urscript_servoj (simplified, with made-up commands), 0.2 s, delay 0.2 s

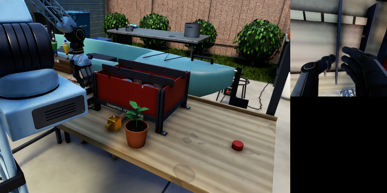R joints -84 53 -45 110 47 41 88, 468 439 87, 3 -12 -99, 24 -96 12, 16, tips 0 -21 176, 30 19 178, 0 19 178, -30 19 178. Torso joints 669. Base. Camera -96 -614 544, 65 63 -42, 71 -71 3
servoj([-1.4596, 0.9265, -0.7807, 1.9267, 0.8140, 0.7229, 1.5333])
rq_move(228)
set_thumb([0.000, -0.021, 0.176])
set_index([0.030, 0.019, 0.178])
set_middle([0.000, 0.019, 0.178])
set_ring([-0.030, 0.019, 0.178])
set_torso([0.669])
set_base([0.000, 0.000, 0.0000])

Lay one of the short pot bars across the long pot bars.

servoj([-1.4608, 0.9358, -0.7853, 1.9237, 0.8265, 0.7292, 1.5282])
rq_move(227)
set_thumb([0.000, -0.021, 0.175])
set_middle([0.000, 0.018, 0.178])
set_base([0.000, 0.000, -0.0002])
